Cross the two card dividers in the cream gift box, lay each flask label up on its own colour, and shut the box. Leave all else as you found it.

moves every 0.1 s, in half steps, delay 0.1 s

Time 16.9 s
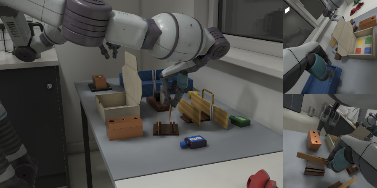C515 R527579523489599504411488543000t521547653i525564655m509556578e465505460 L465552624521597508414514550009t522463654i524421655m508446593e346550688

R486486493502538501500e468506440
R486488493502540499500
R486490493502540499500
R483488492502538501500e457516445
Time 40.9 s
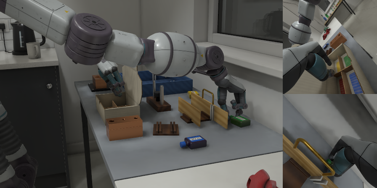C515 R587600537505598482590503544014t522534653i523583655m509554593e464518480 L476582564537593495460520590006t522460653i524423655m509446593e401526695

Rt500503500i501495500
Rt500503500i501495500
Rt500503500i501495500
Rt500503500i501494500
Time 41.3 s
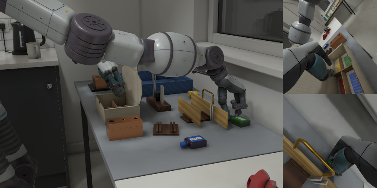C515 R587600537505598482590503544008t522538653i524578655m509554593e464518480 L476582564537593495460520590006t522460653i524423655m509446593e401526695

Rt499503500i500494500
Rt500499500i500498499
Rt501509497i502490496m500500498
Rt502520493i503480492m500499496
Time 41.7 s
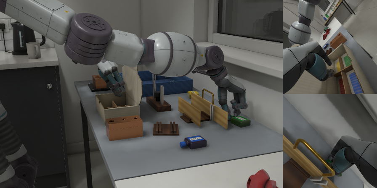C515 R587600537505598482590503544005t521539653i524575655m509554593e464518480 L476582564537593495460520590006t522460653i524423655m509446593e401526695

Rt503527490i505474489
Rm500500496
Rt503525491m500500496
Rm500500496
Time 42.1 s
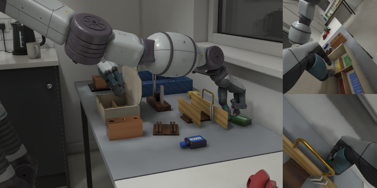C515 R587600537505598482590503544001t520542652i530572654m509554588e464518480 L476582564537593495461520590006t522460653i524423655m509446593e401526695

Rt506525492m500500496
hold
R499494498t508525491m500500496 L495492512499494502500t499505500i499495500
R501478498 L486476533499484504500t500507501i499493500
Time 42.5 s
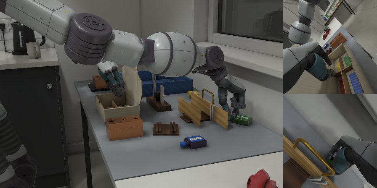C515 R587599537505598482590503544001t519542652i530572654m509554583e464518480 L476582564537593495460520589006t522461653i524423655m509446593e400526696

R508466481t508522492i498478491m500501497 L475470556499476504500
R516464457t508516495i496485494m500501497 L467476571499468504500
R517474429t508511497i497489496m500501498 L463488580498464507500
R517476415m500502498e499480455 L466492581498462507500t500501500e430486539
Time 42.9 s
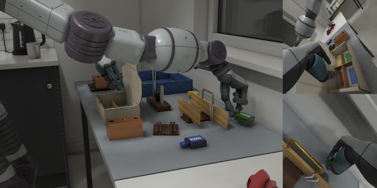C515 R589593531505598482590503544003t523541653i524573654m509555579e465515475 L471576577534594501443520580016t522467654i523416655m509446593e387525703

R509474409t503515495i502486495m500501500e493480440 L469494580498462507500e435480536
R494470405t501518494i503483494e480484425 L471496580498462507500e436478533
R470462411t500521493i503481493 L473498579497462505500e438476531
R452448420t501523492i504478492 L473498579495462505500
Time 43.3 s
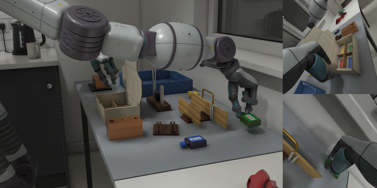C515 R589588511505598482590503544003t526541653i524573654m509556578e461512459 L464575595528596506422518560016t522468653i523416655m509446593e374519711

R436440438502502501500t501526490i504475490 L475500579495462505500
R423438460505502503500 L477500578495462505500
R414442479510504506500 L482502579497462505500
R403452492513504509500 L485500578497462503500
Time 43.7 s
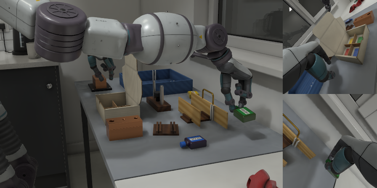C515 R575575500505599484590502544003t525541653i524573654m509556579e449509438 L459575612522597509408517536016t522468653i523416655m509446593e362512716

R395464501515506509500e442486422 L487502578495462503500
R390470506515506509500e439486425 L491500577495464503500
R390472508515506509500e439486431 L495500576495464503500
R391474510515506509500e438484438 L499498575495462503500
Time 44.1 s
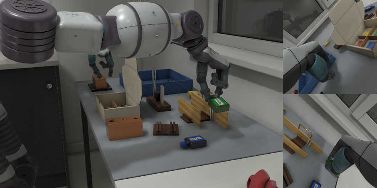C515 R553567500501600494592502540003t525541653i524573654m509556579e436506422 L456575628516598510402516509016t522468653i523416655m509446593e355504721

R390476512512504507500 L503498574495462503500
R390478514512504507500 L509498572494462502500
R389484517510504506500t501525491 L512500569494462502500e499474511
R389484519508502506500 L516498568494462500500e500478508
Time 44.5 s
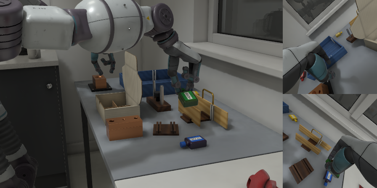C515 R530562503497600503593502537003t525541653i524573654m509556579e423502410 L457574644512599508403513481016t522468653i523416655m509446593e353498723

R390484523507502504500 L522496569494462500500
R390486529507502504500 L524496566492464500500
R391490533505502505500 L528496567494464500500
R394494538503502505500 L532496566494464500500
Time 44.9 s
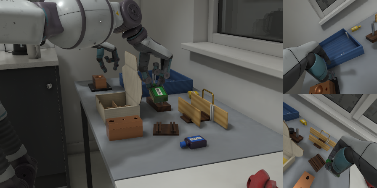C515 R507558508496600507593502536003t523541653i524573654m509556579e413498402 L461574658510599505412511455016t522468653i523416655m509446593e353495724

R396498546503502505500e480494489 L533498564494462500500
R401504555503500505500e491504496 L537496563495462497500
R411510565504500507500 L537498563495462495500
R423516576504500507500 L537498563495462495500
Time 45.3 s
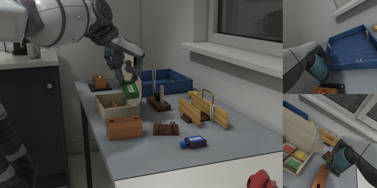C515 R485558518493599510594503535003t523541653i524573654m509556579e410500401 L468573672510599503428509432016t522468653i523416655m509446593e355497723

R437524585502500508500 L535500563495464497500
R453532595503502510500 L533502564495464495500
R468540599504502509500 L529504565495462495500
R483544602504500509500t502525491e546580579 L526506566495462495500
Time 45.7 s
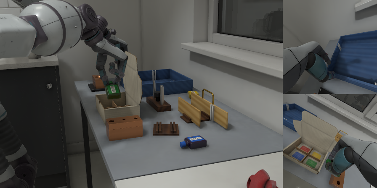C515 R472564537487598513594508534003t523541653i524573654m509556579e417516413 L476573685513599501449507414016t522468653i523416655m509446593e358502721

R493544591502500508500e543566576 L519508565497464495500
R500538572502500506500 L514510569496464493500
R501528545503500503500 L506514569496462493500e507510496
R501512518502500501500 L499516568498462492500e505508497
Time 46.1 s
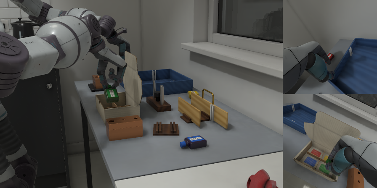C515 R471573554482597514593512534003t522542652i524573654m509556579e423528426 L480575700517599500475505403016t522468653i523416655m509446593e359505720

L495518569498464494500
L492518572498464492500
L486528574498462492500
L482530575498462492500
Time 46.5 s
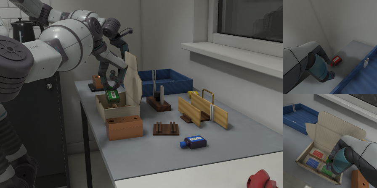C515 R471574555482597515593512534003t521542652i524573654m509556579e423528427 L479579715521598503502503400016t522468653i523416655m509446593e359507719

L482534567500466494500
R500500500 L483538554501474496500
L488530534501482496500e501508496
L494512516
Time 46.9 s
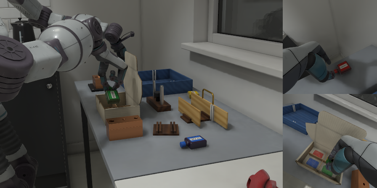C515 R471574555482597515593512534003t521542652i524573654m509556579e423528427 L475587728524597507524501403016t522468653i523416655m509446593e358510718

hold
hold
hold
hold
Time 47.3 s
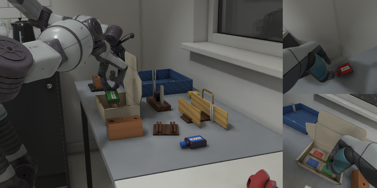C515 R471574555482597515593512534003t521542652i524573654m509556579e423528427 L475587729525597508526502404016t522468653i523416655m509446593e358509718

hold
hold
R498500499
hold
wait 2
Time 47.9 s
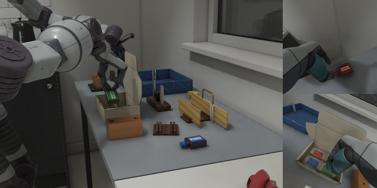C515 R471574555482597515593512534003t521542652i524573654m509556579e423528426 L475587729525597508526502404016t522468653i523416655m509446593e358509718

R501516502493504498500
R499536504489506497500
R495544503489506497500
R494540500
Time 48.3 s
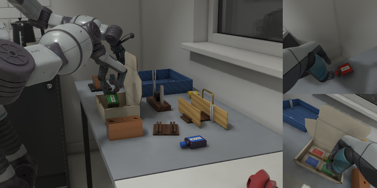C515 R470580555484598510594513530003t521542652i524573654m509556579e423532430 L475587729525597508526502404016t522468653i523416655m509446593e358510718

R495538497
R500534494
R503528495
R503524497
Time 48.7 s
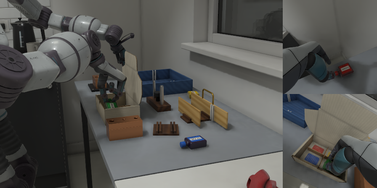C515 R470587555484598509595513530003t521542652i524573654m509556579e420534430 L475587729525596508526502404016t522468653i523416655m509446593e358509718

R504522499
R506518498
R503510497
hold
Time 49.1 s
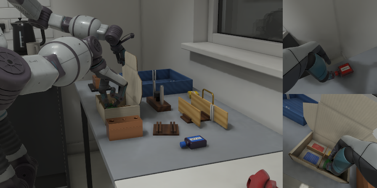C515 R471591554484598509595513530003t521542652i524573654m509556579e419535430 L475587729525597508526502404016t522468653i523416655m509446593e358509718

hold
hold
Rt502513496i502487496
Rt499500500i500499500
Rt500499500i500501500
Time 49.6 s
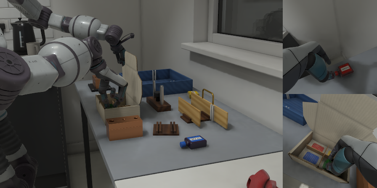C515 R471591554484598509595512530004t521541653i524574655m509556579e419534430 L475587729525597508526502404016t522468653i523416655m509446593e358509718

R500500500
Rt501500500
Ri500501500
Rt500499500
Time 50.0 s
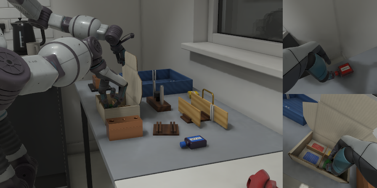C515 R471591554484598509595512530006t521539653i524576655m509556579e419535430 L475587729525597508526502404016t522468653i523416655m509446593e358509718

Rt500499499i500501499
R499494502t500499500i500502500m500498504 L506512500
R495482503m500497506e510492499 L518532497
R495470503t500499501m500499506 L522548498501500502500
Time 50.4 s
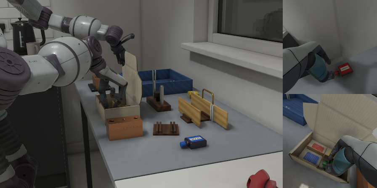C515 R470589554484598510595512530007t521538653i524577655m509554582e420534430 L476590729525597508526501404016t522468653i523416655m509446593e360512717

R495460503i499501500m500500504 L518550499
R497456505m500500503 L510542499
R497456505m500500503 L506532500
R499466504m500500503 L502522501
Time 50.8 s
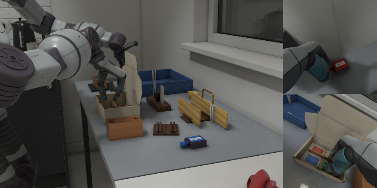C515 R470580555484598510595512530008t521537653i523579655m509553587e423532430 L479599729524597508526502404016t522468653i523416655m509446593e363519713

Rm500500503
R500496500m500500503 L500502500
Rm500500503
Rm500501502
Rm500501502 Lt500496500i500503500
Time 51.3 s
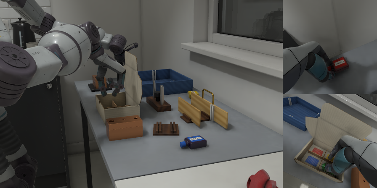C515 R469578556484598509595512530008t521537653i523579655m509553592e423532430 L479600729524597509526502404016t522467653i523416655m509446593e363519712

Lt500494500i501504500
Li501504500
Lt499495500i500504500
Lt499495500i500504500
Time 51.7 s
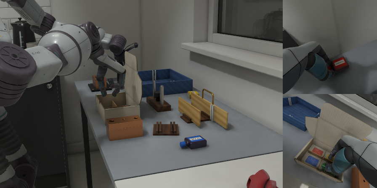C515 R470578555484598509595512530009t521537653i523579655m509554593e423532430 L479600729524597508526502404008t522462654i524420655m509446593e363519712

Lt499495500i500504500
Lt500494499i501504500
Li500504499
Lt501486495i502514495m500500497
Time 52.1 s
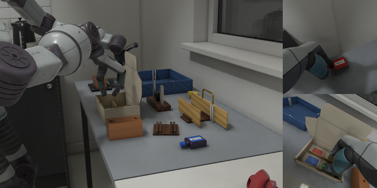C515 R469578556484598509595512530009t521537653i523579655m509554593e423532430 L479600729524597509526502404003t522458654i524423655m509446593e363519712

Lt503477491i504523491m500501496
Lt502483494i503516494m500501496
Lt501489497i502510497m500500496
Lm500500496
